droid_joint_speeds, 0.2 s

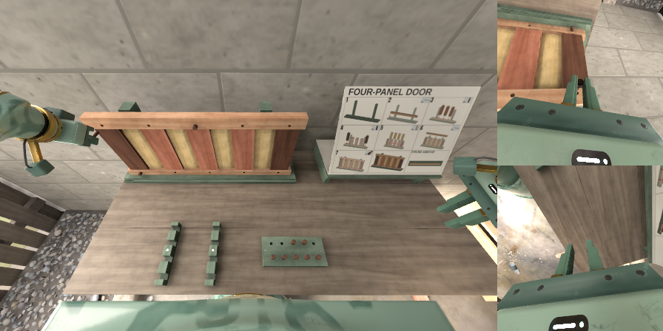R joints 116 104 -106 132 -130 117 -90, 286 -437 248, 0 0 -100, 98 -19 0, 24. L joints 126 84 -121 123 -143 80 -162, 484 433 287, 56 18 -81, 1 98 22, 11. Torso joints 334. Base. Head 0 51. Camera 142 0 604, 62 0 -78, 0 -100 0

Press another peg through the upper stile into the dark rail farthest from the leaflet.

[-0.02, 0.00, -0.07, 0.01, -0.01, -0.08, 0.05, 0.78, -0.11, -0.12, -0.04, -0.20, 0.04, -0.27, 0.10, 1.00, 0.021, 0.000, 0.000, 0.00, 0.00, 0.00]
